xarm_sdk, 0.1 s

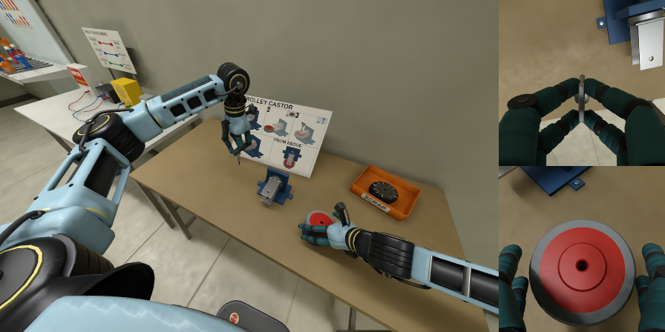R 443 -96 907, 49 42 -76, 65 -76 0, 112, tips 18 -66 131, 19 66 132, -19 66 131, -19 -66 131. L 524 235 1070, 0 0 -100, -36 -93 0, 0, tips 18 7 131, 19 -8 131, -19 -7 130, -19 7 130. Base. Camera 129 31 1435, 65 26 -71, 38 -93 0
right.set_servo_cartesian([443.4, -95.8, 906.6, 180.0, -40.3, 40.8])
right.set_gripper_position(850)
right.move_thumb(18.4, -65.8, 131.4)
right.move_index(18.6, 66.1, 131.5)
right.move_middle(-18.6, 66.0, 131.1)
right.move_ring(-18.6, -66.1, 131.0)
left.set_servo_cartesian([524.2, 235.2, 1069.9, -180.0, 0.1, -20.8])
left.set_gripper_position(0)
left.move_thumb(18.5, 7.2, 130.7)
left.move_index(18.6, -7.8, 130.9)
left.move_middle(-18.6, -7.4, 130.3)
left.move_ring(-18.6, 7.4, 130.3)
base.move(0.0, 0.0, 0.0)

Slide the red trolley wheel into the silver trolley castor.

right.set_servo_cartesian([443.3, -95.8, 906.5, 180.0, -40.3, 40.8])
right.set_gripper_position(774)
right.move_thumb(18.4, -53.8, 131.4)
right.move_index(18.6, 54.1, 131.5)
right.move_middle(-18.6, 54.0, 131.1)
right.move_ring(-18.6, -54.2, 131.0)
left.set_servo_cartesian([524.2, 235.0, 1070.2, -179.9, 0.1, -20.8])
left.move_thumb(18.5, -20.0, 114.6)
left.move_index(18.6, 35.0, 92.3)
left.move_middle(-18.6, 34.5, 89.4)
left.move_ring(-18.6, -33.6, 92.5)
base.move(-0.1, -0.2, 0.0)
